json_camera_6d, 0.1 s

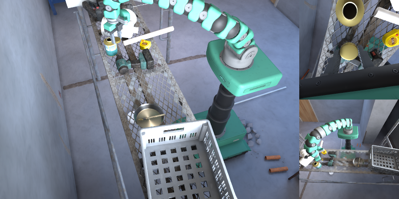R -184 -337 1355, 2 59 81, 59 -66 47, 42. Camera 1055, -2 -59 -81
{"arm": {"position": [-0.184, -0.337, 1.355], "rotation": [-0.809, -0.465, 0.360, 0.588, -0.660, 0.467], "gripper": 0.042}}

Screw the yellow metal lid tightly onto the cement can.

{"arm": {"position": [-0.213, -0.362, 1.382], "rotation": [-0.777, -0.504, 0.377, 0.629, -0.635, 0.447], "gripper": 0.032}}
